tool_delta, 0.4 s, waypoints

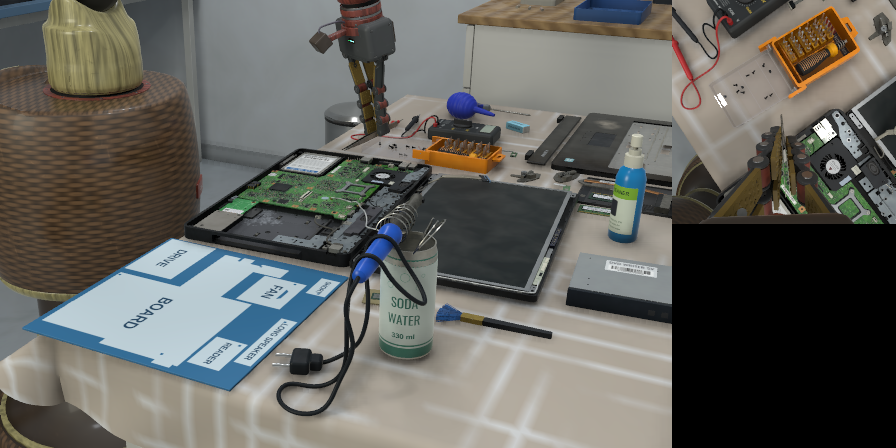R 74 380 1336, 18 98 12, 55 0 -84, 5. Base. Camera 457, 0 39 92, 100 -1 0

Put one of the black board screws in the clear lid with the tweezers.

R482527497482502578502 B500500500
